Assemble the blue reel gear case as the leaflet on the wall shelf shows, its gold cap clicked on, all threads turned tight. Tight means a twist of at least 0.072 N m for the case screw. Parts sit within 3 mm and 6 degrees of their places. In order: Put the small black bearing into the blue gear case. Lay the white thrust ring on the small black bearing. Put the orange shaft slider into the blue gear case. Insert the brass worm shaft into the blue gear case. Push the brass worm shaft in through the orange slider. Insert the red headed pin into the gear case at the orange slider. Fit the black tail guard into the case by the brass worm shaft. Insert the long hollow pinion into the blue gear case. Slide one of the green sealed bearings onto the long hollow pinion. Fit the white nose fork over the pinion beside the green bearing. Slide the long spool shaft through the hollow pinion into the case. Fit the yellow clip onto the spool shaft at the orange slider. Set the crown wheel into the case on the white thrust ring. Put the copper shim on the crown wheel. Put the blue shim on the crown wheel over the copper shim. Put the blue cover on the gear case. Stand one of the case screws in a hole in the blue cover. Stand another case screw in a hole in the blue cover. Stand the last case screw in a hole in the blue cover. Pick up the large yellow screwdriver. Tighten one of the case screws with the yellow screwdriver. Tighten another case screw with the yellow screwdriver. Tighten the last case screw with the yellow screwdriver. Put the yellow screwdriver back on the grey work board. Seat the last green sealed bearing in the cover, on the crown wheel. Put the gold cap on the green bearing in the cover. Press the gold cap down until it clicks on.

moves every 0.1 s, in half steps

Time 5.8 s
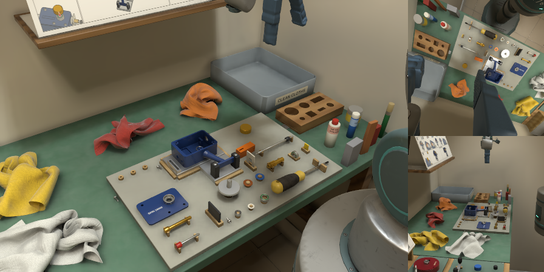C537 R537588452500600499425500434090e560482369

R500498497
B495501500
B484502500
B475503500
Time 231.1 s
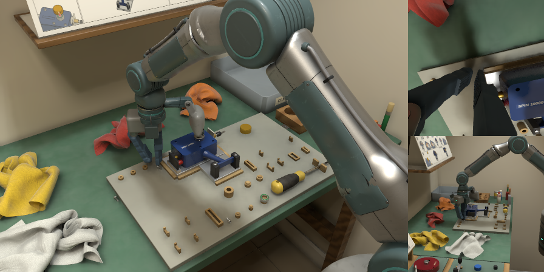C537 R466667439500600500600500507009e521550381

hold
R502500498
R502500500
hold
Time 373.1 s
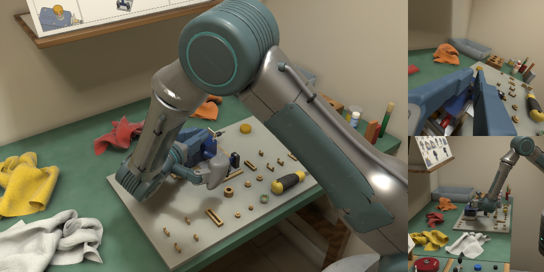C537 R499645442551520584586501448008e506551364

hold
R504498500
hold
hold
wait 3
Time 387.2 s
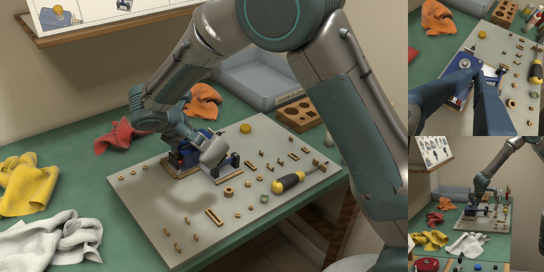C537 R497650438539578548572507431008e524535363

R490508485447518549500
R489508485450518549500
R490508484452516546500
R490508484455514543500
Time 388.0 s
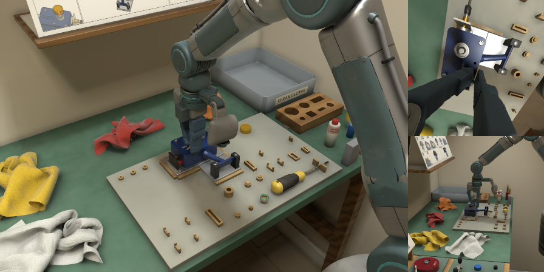C537 R493653435501600500557500418008e539532372

hold
hold
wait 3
R499496497
hold
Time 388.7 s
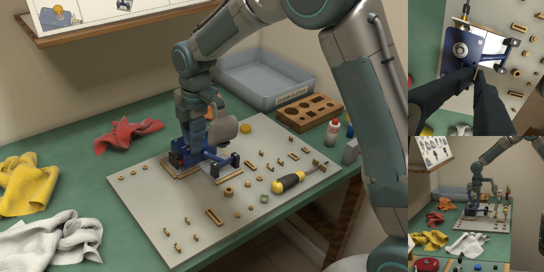C537 R493653434501600499557499418008e539532373

R499498497
hold
hold
R501500498
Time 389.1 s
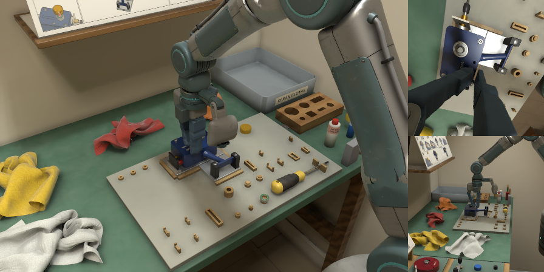C537 R493653434501600499557499418008e539532373

R501502498
R501508498
R501510498
R501510498
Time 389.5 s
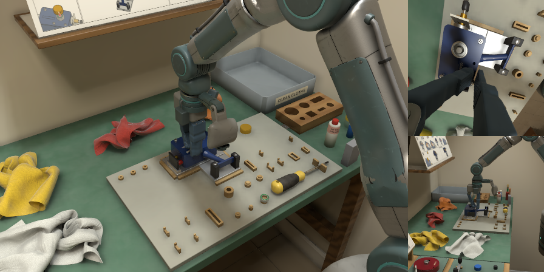C537 R493655434501600499557499418008e538533373

R501506498502500501500
hold
hold
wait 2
R501498498
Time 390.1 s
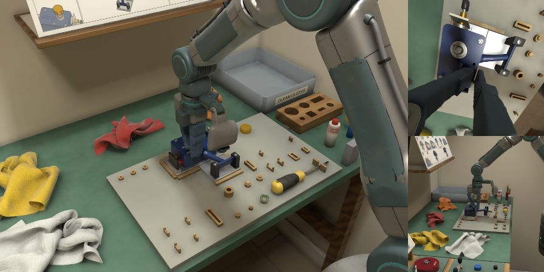C537 R493656434500600500557500418008e538533373

R501500498
hold
R501502498
hold
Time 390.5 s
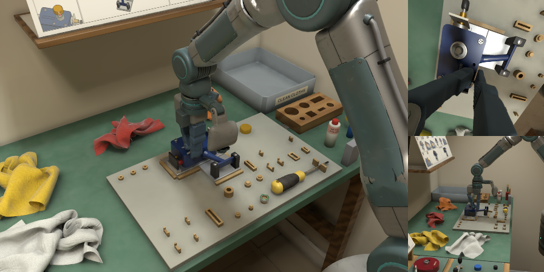C537 R493657434500600500557500418008e538533374

hold
R501498498
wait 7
R502498501
hold
R503496502
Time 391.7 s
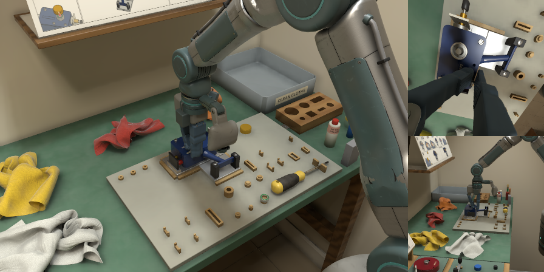C537 R493657434500600500557500418008e538533374

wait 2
R501498498
R501500498
hold
R501500498
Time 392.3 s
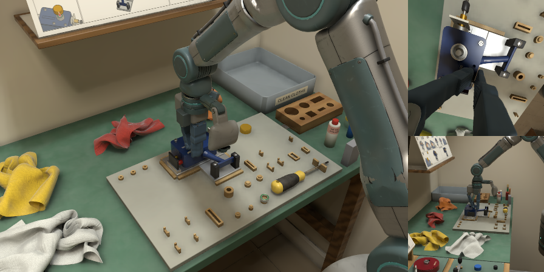C537 R493657435500600500557500418008e538533374

hold
R501502498
hold
R501498498
hold
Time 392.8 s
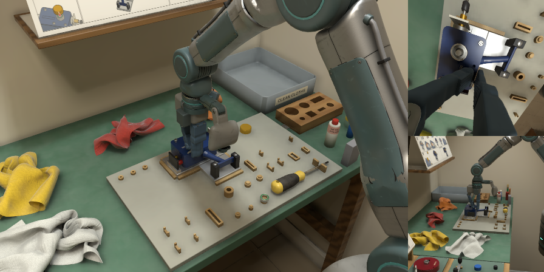C537 R493657435500600500557500418008e538533374

hold
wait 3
R501498498500500500504
hold
hold
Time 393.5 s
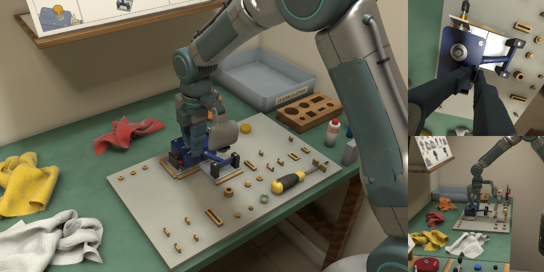C537 R493657435500600500557500418012e538533374

R501496498
hold
hold
R501496498
R503496499
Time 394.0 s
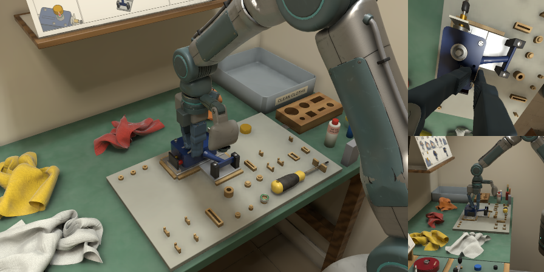C537 R493657435500600500557500418012e538533374

R504496501
hold
R503498499
R503498499
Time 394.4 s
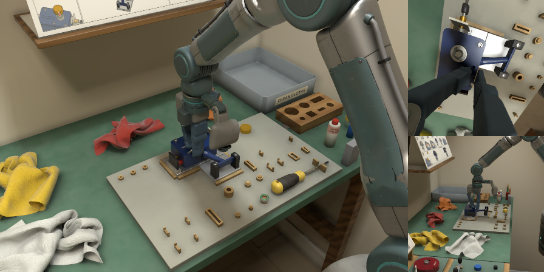C537 R494656435500600500557500418012e538533374

hold
hold
hold
hold
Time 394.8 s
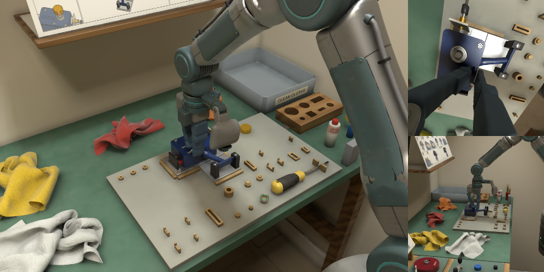C537 R494656435500600500557500418012e538533374

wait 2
R501498498
R501500498
hold
R501500498
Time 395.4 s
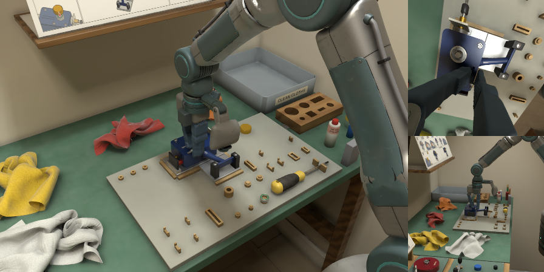C537 R494657435500600500557500418012e538533374

R501500498
hold
R501498498
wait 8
R501498498500502500503
R501498498500502500503
R501498498500500500503
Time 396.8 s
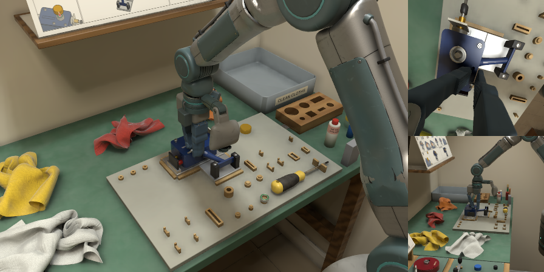C537 R494657435500600500556500417014e538533374

R501498498500500500503
R500500500500500500495
hold
R501502498
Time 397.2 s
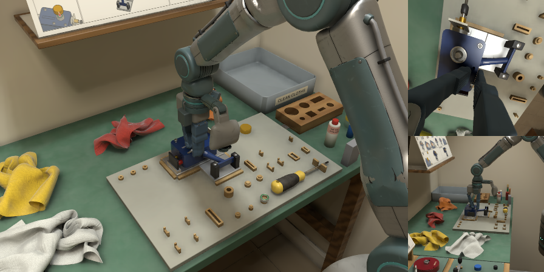C537 R494657435500600500556500417009e538533374

hold
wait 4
R501498498500500500503
R501498498500500500503
R501498498500500500503
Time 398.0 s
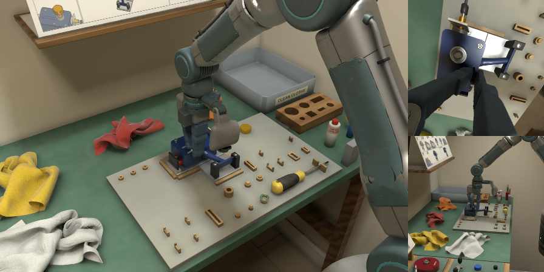C537 R494657435500600500556500417011e538533374

hold
R500500500500500500496
hold
hold
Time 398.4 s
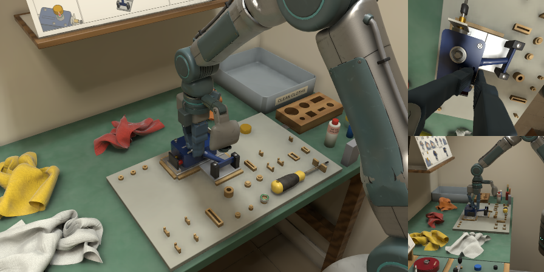C537 R494657435500600500556500417008e538534374

hold
R501494498
R501488498
R501478498502498497500
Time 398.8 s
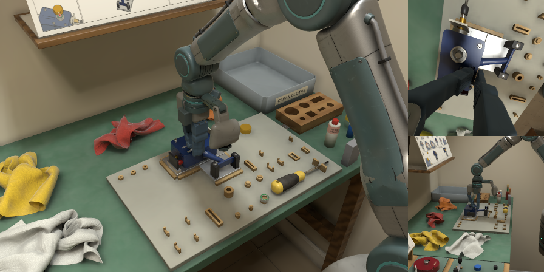C537 R494656435500600500556500417008e539533374

R503470499507498493500
R505470503521494480500
R510476507534488468500
R510482510547482455500
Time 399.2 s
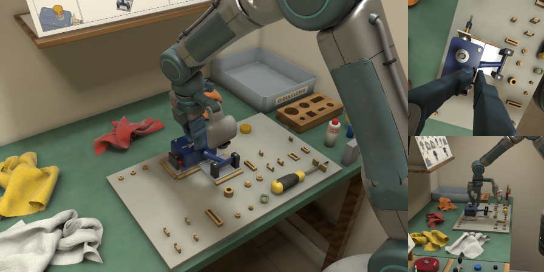C537 R496651437516597518562504422008e537531369

R513486512554482448500
R512486514557480446500
R511486515558480444500
R511486515560480446500
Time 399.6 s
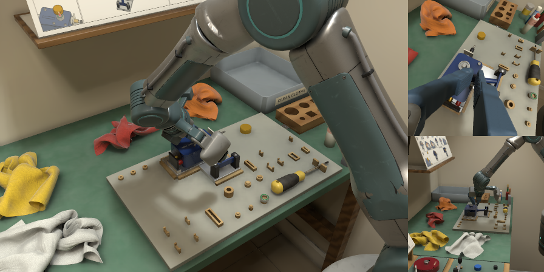C537 R498648440544570556574507434008e525534363

R509486514560480447500
R507486510557480447500
R505486509552482450500
R504490505540486464500
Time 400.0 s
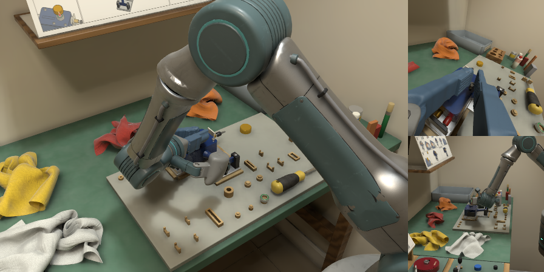C537 R499646442552526582584501446008e510546363

R504494502528490477500
R503496501514496488500
hold
hold
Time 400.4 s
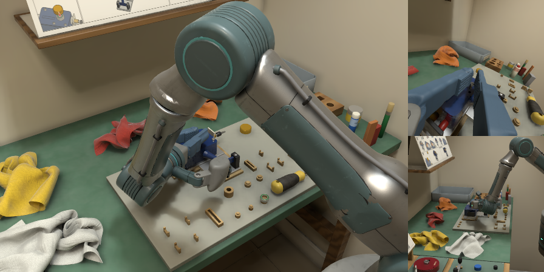C537 R499645443551515585586500449008e505552364

hold
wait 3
R505498501
hold
hold
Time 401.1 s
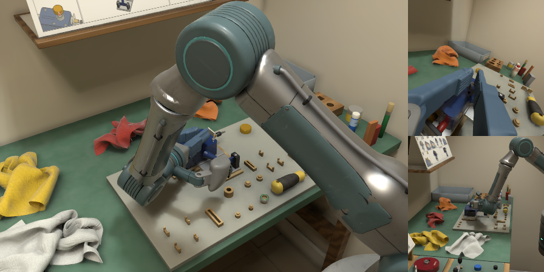C537 R499645443551515585586500449008e505552364

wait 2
R502500499
R503502498
R503504498500498500500
R504504500
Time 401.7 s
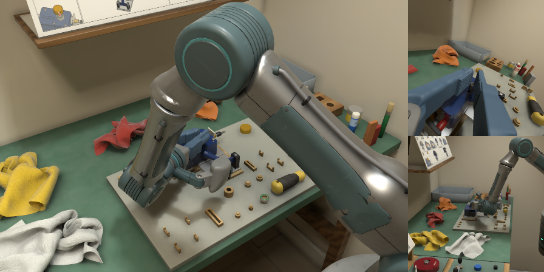C537 R499646443550515585586500449008e505552364

hold
hold
R502498499
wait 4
R500500500
R500500500502500499500
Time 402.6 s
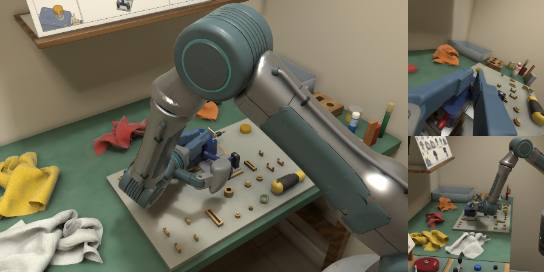C537 R499647443550515585586500450008e505553365

R500500500
R502500499
hold
R502500499
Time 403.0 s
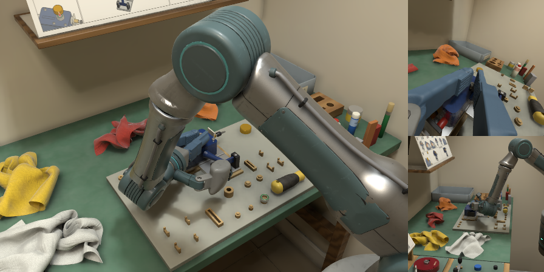C537 R499647443550514585586499450008e504554365

hold
R503500501
hold
R502500499
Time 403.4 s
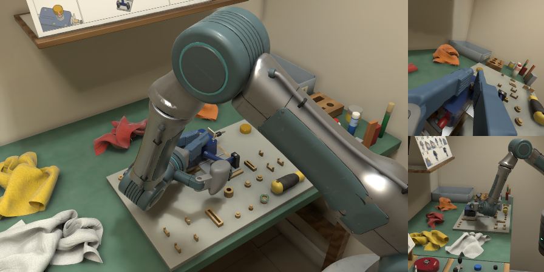C537 R499648443550514585586499449008e504554365

R502502499
hold
R503500501
R502498499
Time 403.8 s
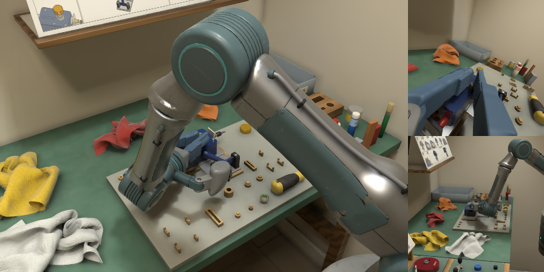C537 R499648443550514585586499449008e504554365

hold
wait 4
R504498500
R504496500
hold
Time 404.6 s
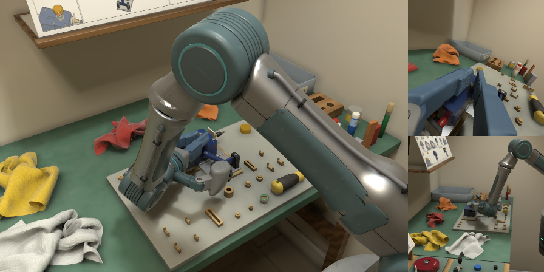C537 R499648443550514585586499450008e504554365

hold
hold
R503500501
hold
R503500501
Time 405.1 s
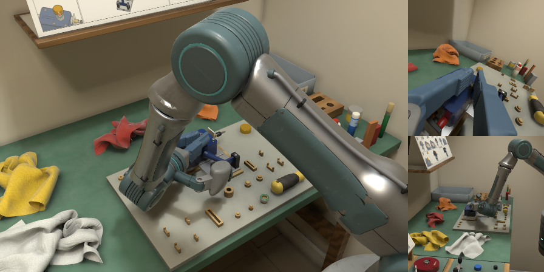C537 R499648443550514585586499449008e504554365

R503500498
hold
R502500499
R502502499
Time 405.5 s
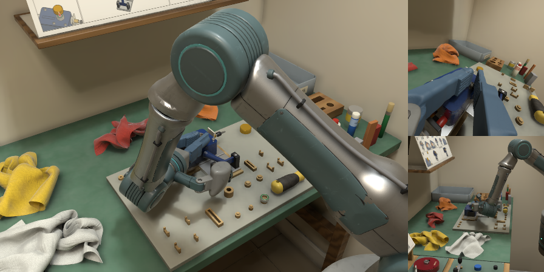C537 R499649443550514585586499450008e504555365

hold
R503500501
R503500501
hold
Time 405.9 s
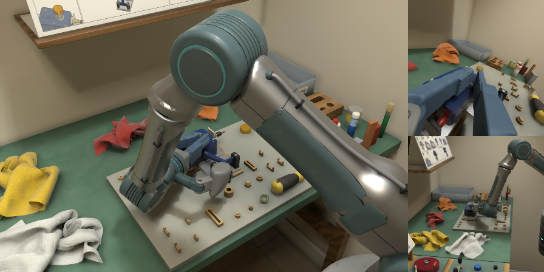C537 R499650443550514585586499449008e503555366

R502500499
R502500499
hold
R503500501
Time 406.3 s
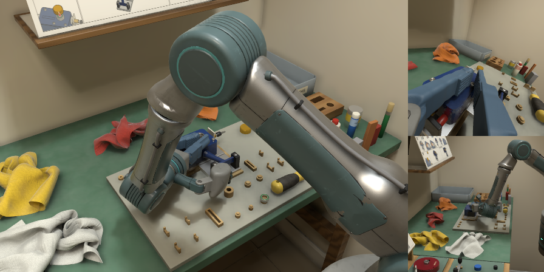C537 R499650443550514585586499450008e503556366

hold
hold
R503498498500500500504
hold
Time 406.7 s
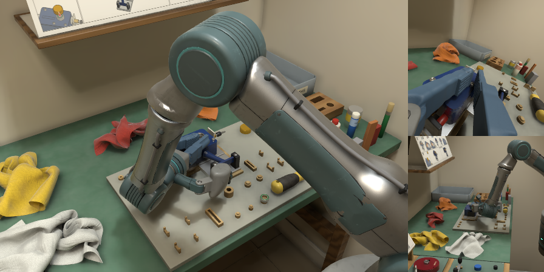C537 R499650443550514585586499450008e503556366

hold
R503498501
hold
hold
hold
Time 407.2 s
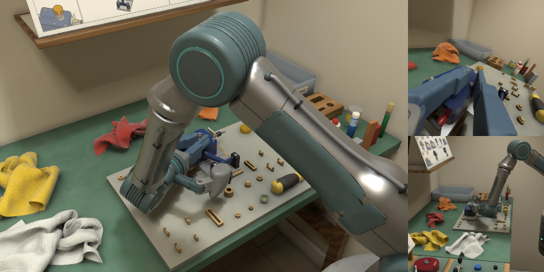C537 R499650443550514585586499450012e503556366

R503494498500500500503
R503490498
R503480498
R503474498
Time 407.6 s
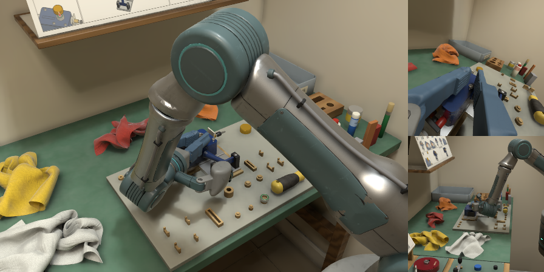C537 R500648443550514585586499450012e504554365

R503474498
R502480499
hold
hold
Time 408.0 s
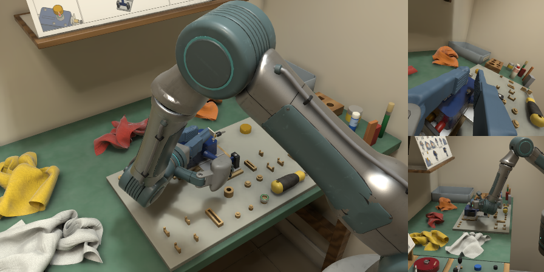C537 R500645443550514585586499450015e506552364

hold
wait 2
R517498493499504503508
R534498483496508505515
R562502468492514507500
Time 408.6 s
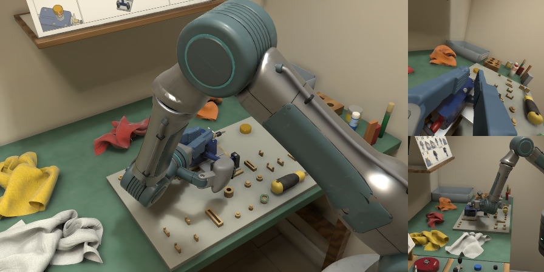C537 R503645441552516584585500447019e507550364

R585508455491520508519
R598514448490524510500
R602516445488524511506
R603520445488524510500
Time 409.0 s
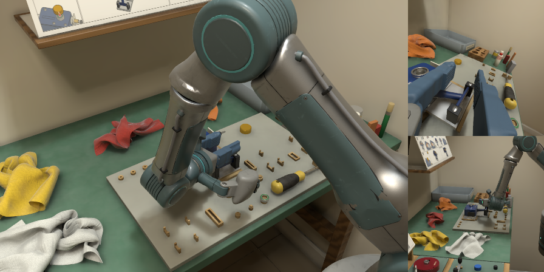C537 R518647432561524575578501437042e512544363

R604522445488526511500
R602522444489526511500
R601522444488526510500
R590524450489522509500
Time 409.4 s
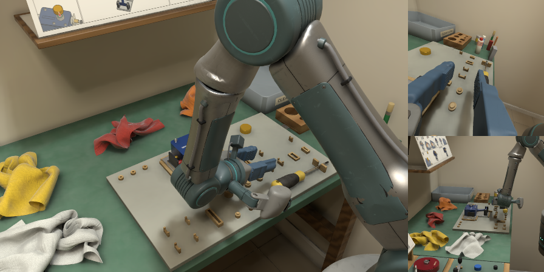C537 R542653420572536560564501423044e519539364

R572526461491518508500
R545524474494512505500
R522518486
hold
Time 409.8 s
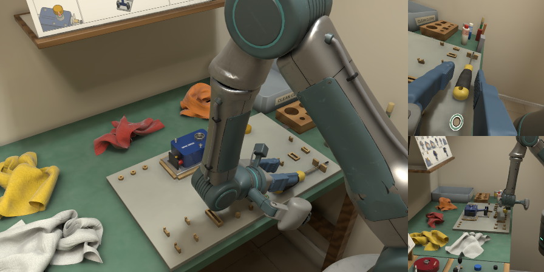C537 R552657414575541552557500418044e521539366

R501500498500502500500
R501498498
hold
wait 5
R500498500
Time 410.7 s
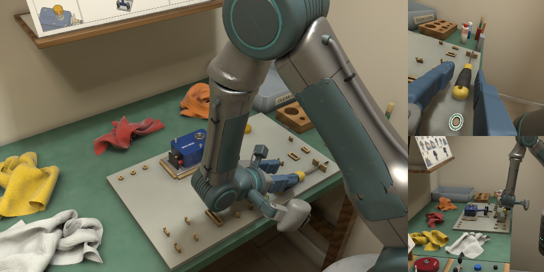C537 R553658414576541551556499417044e521539367

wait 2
R501498498
hold
R501502498
R501508498
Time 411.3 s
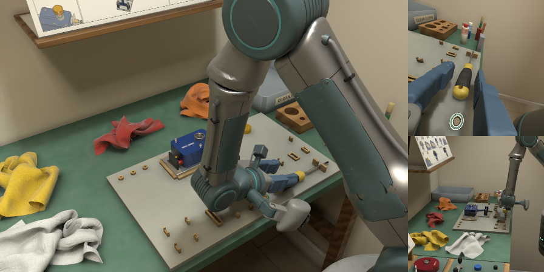C537 R552658414576541551556499417044e520540367

R500516500
R500522500
R500526500
R500524500
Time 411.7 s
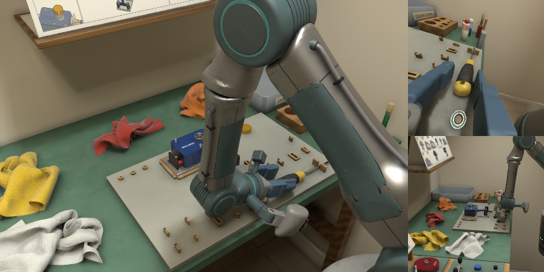C537 R552662414576541551556499417044e517543369

R499518502
R499510502
R499504502
R499500502
